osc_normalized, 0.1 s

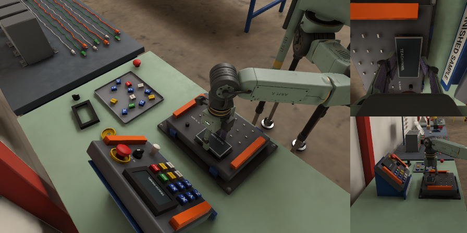R 774 -2 84, 1 0 -100, 100 -3 1, 57. Base. Camera 1135 238 716, -41 -49 -77, -74 67 -3

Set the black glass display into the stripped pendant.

[0.001, 0.007, -0.002, 0.011, -0.043, 0.000, 0.14, 0.000, 0.000, 0.000]
